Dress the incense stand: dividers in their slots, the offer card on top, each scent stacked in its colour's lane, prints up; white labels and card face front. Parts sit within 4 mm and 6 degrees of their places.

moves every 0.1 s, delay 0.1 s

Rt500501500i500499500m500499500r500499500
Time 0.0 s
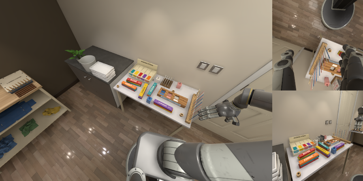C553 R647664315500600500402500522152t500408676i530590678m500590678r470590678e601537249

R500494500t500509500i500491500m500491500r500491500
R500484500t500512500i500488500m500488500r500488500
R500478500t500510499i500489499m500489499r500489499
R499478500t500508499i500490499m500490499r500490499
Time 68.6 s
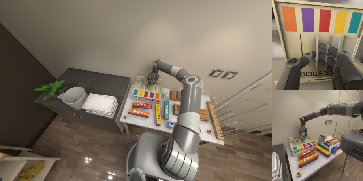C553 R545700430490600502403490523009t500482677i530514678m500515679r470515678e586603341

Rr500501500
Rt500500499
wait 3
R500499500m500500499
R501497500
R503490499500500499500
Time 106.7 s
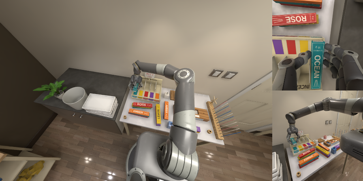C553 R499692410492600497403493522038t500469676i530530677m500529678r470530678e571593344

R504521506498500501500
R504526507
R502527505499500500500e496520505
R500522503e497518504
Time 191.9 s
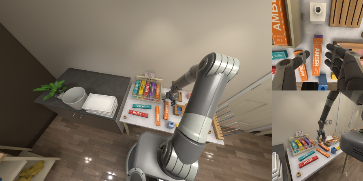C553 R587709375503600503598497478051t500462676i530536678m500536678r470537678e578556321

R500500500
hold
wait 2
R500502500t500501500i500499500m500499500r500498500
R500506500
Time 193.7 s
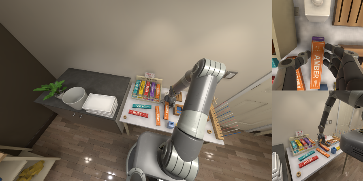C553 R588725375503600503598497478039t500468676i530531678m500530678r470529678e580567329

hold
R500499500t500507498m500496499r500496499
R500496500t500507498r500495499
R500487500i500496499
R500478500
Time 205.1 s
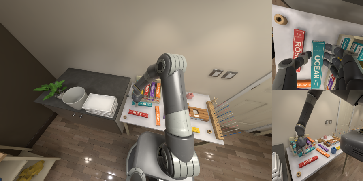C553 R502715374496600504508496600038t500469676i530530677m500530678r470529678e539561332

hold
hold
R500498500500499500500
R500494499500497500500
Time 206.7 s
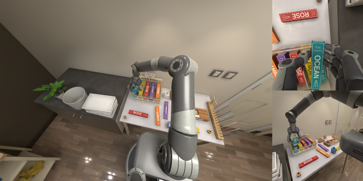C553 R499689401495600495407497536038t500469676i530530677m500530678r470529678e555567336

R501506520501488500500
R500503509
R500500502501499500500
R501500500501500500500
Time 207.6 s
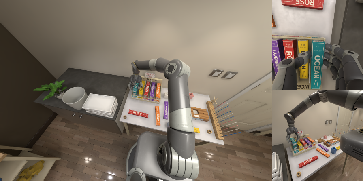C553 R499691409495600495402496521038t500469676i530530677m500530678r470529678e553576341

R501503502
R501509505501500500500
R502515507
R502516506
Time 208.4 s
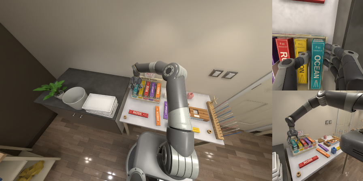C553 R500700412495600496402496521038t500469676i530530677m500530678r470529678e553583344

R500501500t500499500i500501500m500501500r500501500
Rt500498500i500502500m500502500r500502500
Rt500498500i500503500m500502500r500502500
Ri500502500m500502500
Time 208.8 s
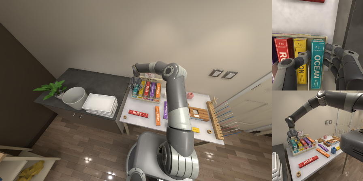C553 R500700412495600496402496521042t500467676i530532678m500532678r470531678e553584344

Ri500500499m500501500
Rt500499500i500499500r500501500
Ri500500501
Rt500499500i500501501
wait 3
R500498500
R501494499
R504489496t500496500i500504500m500504500r500504500
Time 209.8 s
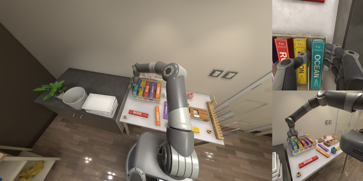C553 R500700412495600496402496521044t500465676i530533678m500532678r470533678e553583344

R513487489
R524489480
R536495469
R546502461
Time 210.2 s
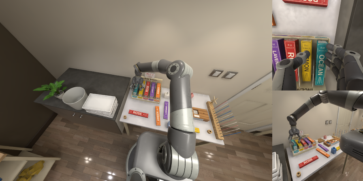C553 R508695406495600497402496521051t500462676i530536678m500536678r470536678e562573338

R551507457
R552509456
R552509455e536482474
R552509455
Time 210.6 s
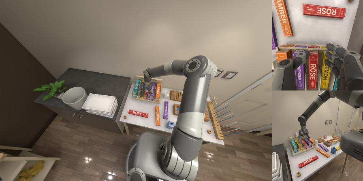C553 R530698387495600497402496521051t500462676i530536678m500536678r470536678e578562327

R552509455499502500500
R551509456499505500500
R551509456500513500500
R552509456500523500500
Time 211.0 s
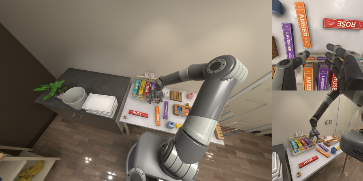C553 R553702367495600497404496527052t500462676i530537678m500536678r470536678e589555314

R552509455500532501500
R552509455500538501500
R552509456500541501500
R551509456500542500500
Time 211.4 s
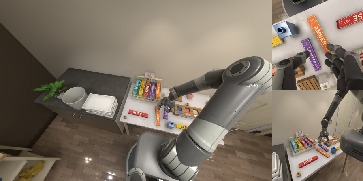C553 R577706347493600501430494571052t500462676i530537678m500536678r470536678e596549302

R551509455500541500500
R551509456500541500500
R548509458500539500500
R542509463500534499500
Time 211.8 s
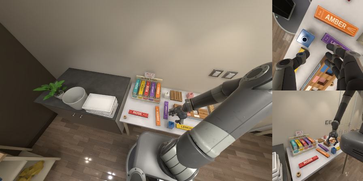C553 R599710328494600506487493599052t500462676i530537678m500536678r470536678e602548292

R530509474500524499500
R517508485500514500500
R508505493500506500500
R503502498500502499500
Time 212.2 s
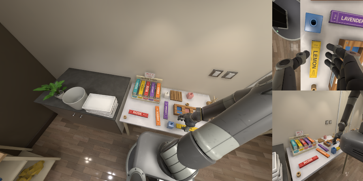C553 R611714318496600508520492598052t500461676i530537678m500536678r470536678e607550288

hold
hold
hold
hold
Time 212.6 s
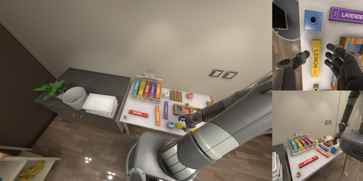C553 R611714318497600509521492598052t500461676i530537678m500536678r470536678e606550289

hold
hold
hold
R500502500
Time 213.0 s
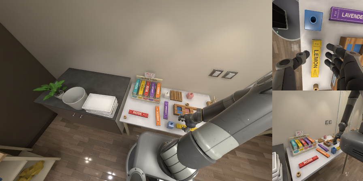C553 R611714318497600509520492598052t500461676i530537678m500536678r470536678e606549290

R501506500
R502516499
R503524499499501500500
R503525500
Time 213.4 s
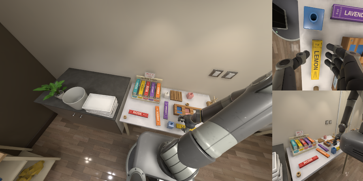C553 R612721317497600508521493598052t500461676i530537678m500536678r470536678e608555295

R502522500
R501516499
R500511499t500504500i500495500m500496500r500495500
R500506500t500505500m500495500r500494500
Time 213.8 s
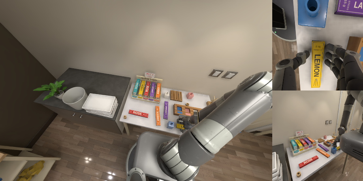C553 R613729317497600508521493597050t500462676i530536678m500536678r470536678e611562301

R500503501t500505500i500495500m500495500
Rt500505500i500495500m500495500r500495500
Rt500501500i500499500m500499500r500499500
Rt500504499i500498499m500499499r500498499
Rt500507498i500497499m500498499r500497499
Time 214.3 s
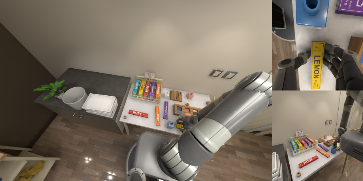C553 R613729317497600507521493597040t500467676i530530678m500530678r470530678e610562302

R500500500t500508498i500496499m500497499r500496499
R500499500
R500496500i500496499m500496499r500495499
R500488499
R500478499
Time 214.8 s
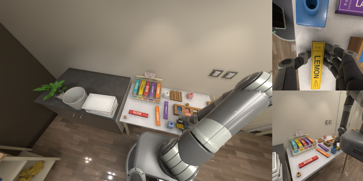C553 R613728317497600508521493597038t500468675i530530678m500529677r470529678e610560300

R500471500m500497500
R500469500
R500478500
R500490500
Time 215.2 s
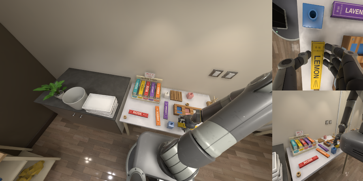C553 R613716317498600508521493597038t500468675i530529678m500529678r470529678e606550290

R500497501
hold
hold
hold
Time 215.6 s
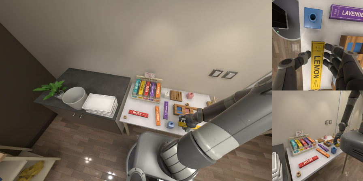C553 R613714317497600508521493597038t500468675i530529678m500529678r470529678e606550289

R499499501
R497497503500499500500
R490491508500495500500
R482484516500490500500
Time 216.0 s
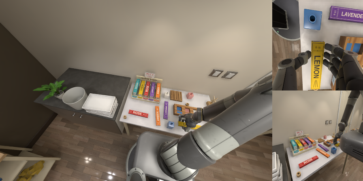C553 R610713319497600508518493598038t500468675i530529678m500529678r470529678e605548289

R473476525500485500500e485485494
R465469531500482500500e483483491
R462466535500480500500e481483493
R460467536500479501500e483486496
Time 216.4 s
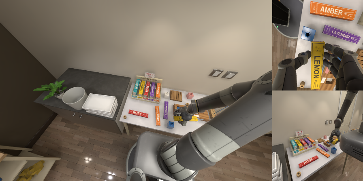C553 R596700332496600507492493599038t500468675i530529678m500529678r470529678e596541287

R458472538500479501500e487492502
R457479539500479501500e490499510
R455488542500479501500
R454495543500479501500
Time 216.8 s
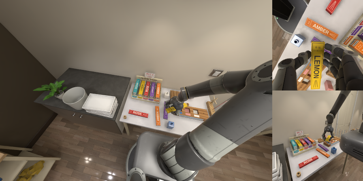C553 R577690349493600504460493591038t500468675i530529678m500529678r470529678e591540291

R453499543500479501500
R453500543501480501500
R452500544501479501500
R452500544501479501500
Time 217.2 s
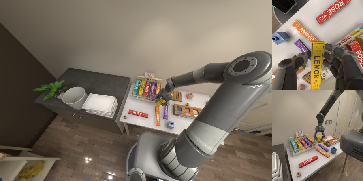C553 R556690369491600502433493574038t500468675i530529678m500529678r470529678e587547307

R453500543500480501500
R453499543501479500500
R452499543501479500500
R452500543501479500500e481530534
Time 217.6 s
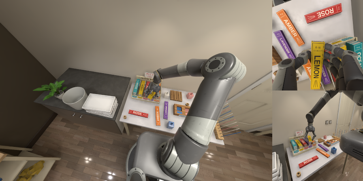C553 R534690388491600498413493549038t500468675i530529678m500529678r470529678e580558323

R456501541501481500500
R461501537501483501500
R470502528501487501500
R482503518501492500500
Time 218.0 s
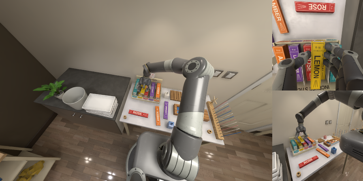C553 R517690403491599496403492524038t500468675i530529678m500529678r470529678e570571335

R492502509501496500500
R498500504m500496499
hold
hold
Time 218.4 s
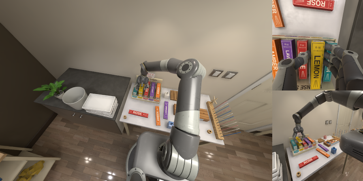C553 R515691406491600496402492521038t500468675i530529678m500529678r470529678e568573337

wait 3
R501501501
R502503502499500500500
R503508505
R503513508498500501500
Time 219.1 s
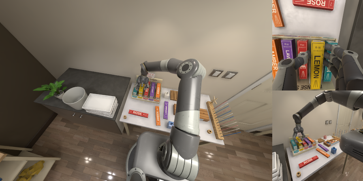C553 R516692407491599495403492521038t500468675i530529678m500529678r470529678e568575338

R502515506
R500514503
R499509501
R499506501t500505499i500498500m500497499r500497499
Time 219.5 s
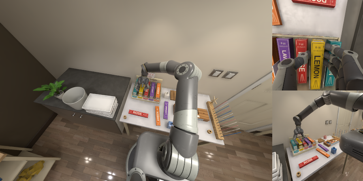C553 R516698409490599493403492521038t500468675i530529678m500529678r470529678e567580341

R500503501t500502500i500499500m500499500r500499500
Rt500499500i500501500m500501500r500501500
R500500499t500498500i500502500m500502500r500502500
Ri500502500m500502500r500502500
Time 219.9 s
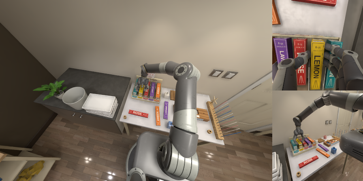C553 R516699409490599494403492521040t500467676i530530678m500530678r470530678e567580341

hold
Rm500501500r500502500
Rt500499500i500501500m500501500
Rm500501500
hold
